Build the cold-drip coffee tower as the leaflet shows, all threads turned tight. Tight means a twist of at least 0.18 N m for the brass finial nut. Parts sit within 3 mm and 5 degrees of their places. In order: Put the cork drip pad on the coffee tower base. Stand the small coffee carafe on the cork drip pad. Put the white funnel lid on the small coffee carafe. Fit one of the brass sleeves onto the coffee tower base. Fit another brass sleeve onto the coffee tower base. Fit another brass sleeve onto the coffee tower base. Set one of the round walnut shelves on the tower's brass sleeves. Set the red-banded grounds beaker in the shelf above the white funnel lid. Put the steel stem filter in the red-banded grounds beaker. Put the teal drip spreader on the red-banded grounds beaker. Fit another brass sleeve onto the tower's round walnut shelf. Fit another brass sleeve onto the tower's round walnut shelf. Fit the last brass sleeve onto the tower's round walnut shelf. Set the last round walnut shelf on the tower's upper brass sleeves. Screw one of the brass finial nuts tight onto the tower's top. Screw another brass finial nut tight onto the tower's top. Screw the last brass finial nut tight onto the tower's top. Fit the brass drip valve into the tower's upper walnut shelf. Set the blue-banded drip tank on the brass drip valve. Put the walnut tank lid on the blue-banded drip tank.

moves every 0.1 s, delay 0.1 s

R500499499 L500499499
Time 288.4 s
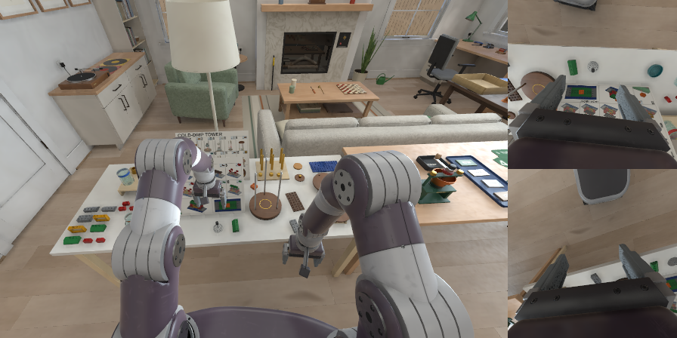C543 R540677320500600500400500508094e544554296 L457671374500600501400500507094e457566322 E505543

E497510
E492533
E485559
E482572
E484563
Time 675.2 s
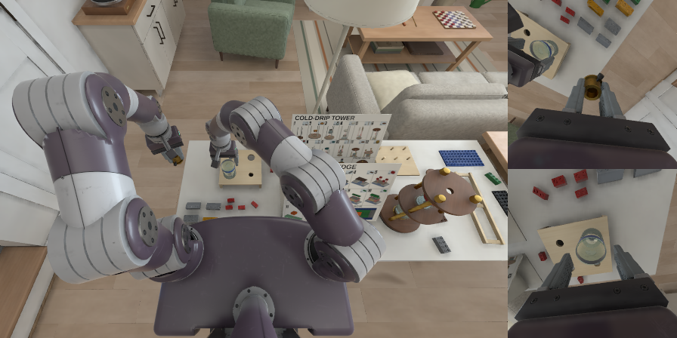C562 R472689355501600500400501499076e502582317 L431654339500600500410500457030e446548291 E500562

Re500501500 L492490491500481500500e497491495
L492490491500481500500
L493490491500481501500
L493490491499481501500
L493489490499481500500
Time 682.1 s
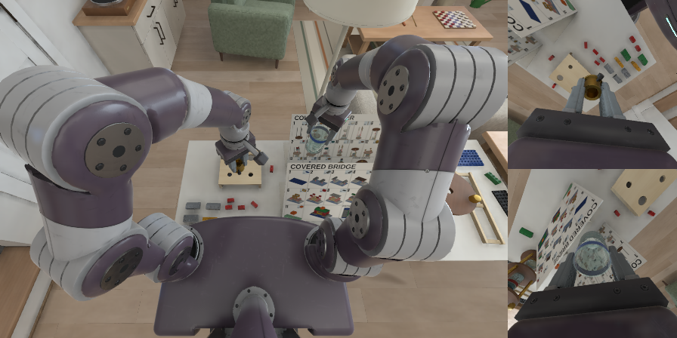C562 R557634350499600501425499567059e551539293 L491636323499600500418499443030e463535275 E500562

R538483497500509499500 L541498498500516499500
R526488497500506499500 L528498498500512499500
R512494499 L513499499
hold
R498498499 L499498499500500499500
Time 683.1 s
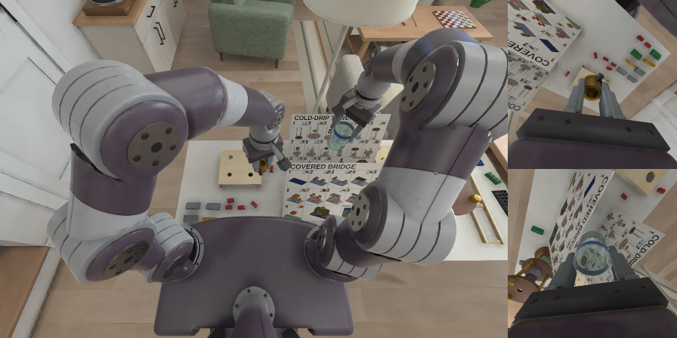C562 R571628349500600501433499575059e556538290 L506636322500600500408500461030e470537280 E500562

R498499499 L497499499
hold
L499499499
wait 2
B500497500
B499491500
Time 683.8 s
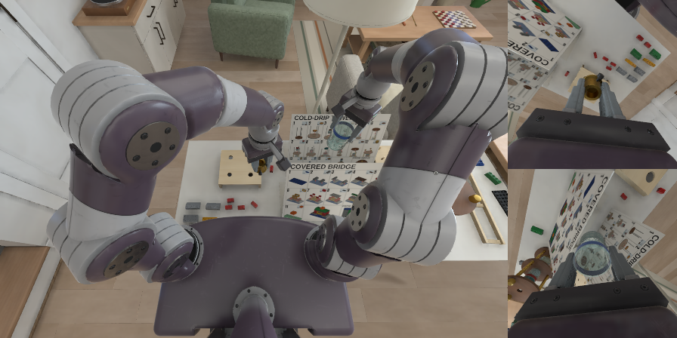C562 R571628349500600501433499575059e556538290 L506636323500600500408500461030e470537279 E500562

B499484500
B498477500
B498470500
B498464500
B497458500
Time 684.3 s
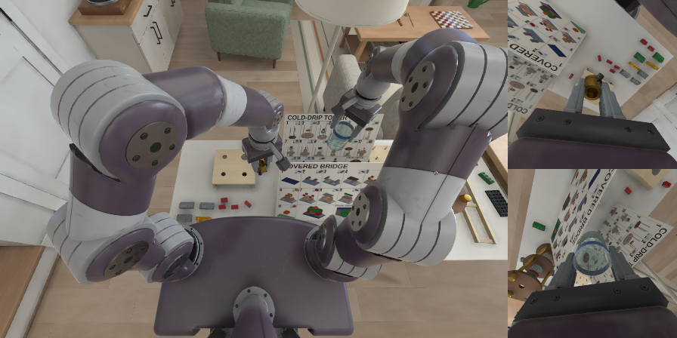C562 R571628349500600501433499575059e557538290 L506636323500600500408500461030e471537279 E500562

B496453499
B496448499
B496442500
B496439500
B496436500
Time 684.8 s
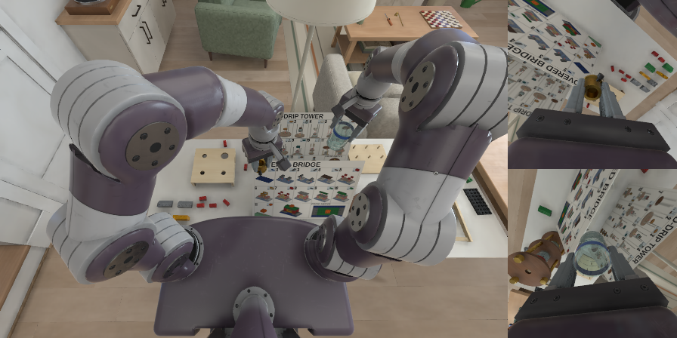C562 R571628349500600501433499575059e557538290 L506636323500600500408500461030e471537280 E500562

B496432499
B495431499
B495429500
B495428500
B495427500
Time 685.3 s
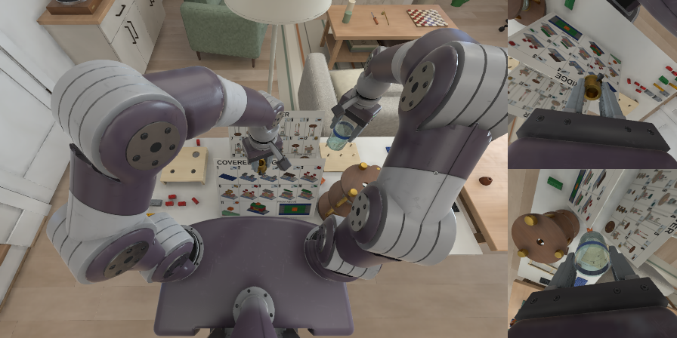C562 R571628349500600501433499575059e556538290 L506636322500600500408500461030e470537279 E500562

B495428499
B495429499
B495432500
B495434500
B496438500
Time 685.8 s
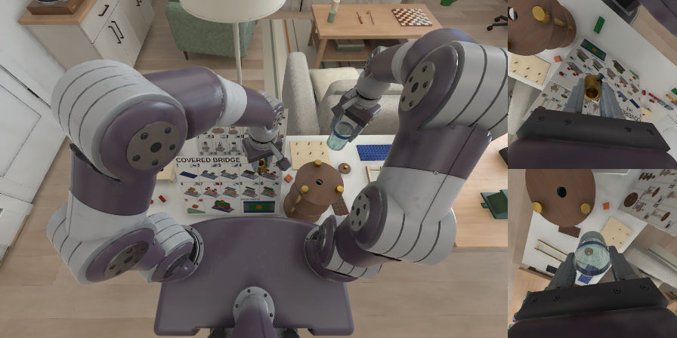C562 R571628349499600501433499575059e555538290 L506636323500600500408500461030e470537279 E500562

L498499499 B496442500
B496446500
B496451499
B497457499
B498462500
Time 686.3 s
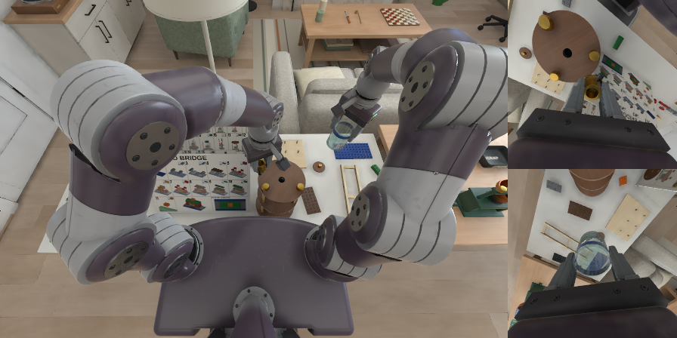C562 R571628349499600501433499575059e557538290 L505636323500600500408500461030e471537279 E500562

B498469500
B498475500
B499482500
B499489500
B500495500
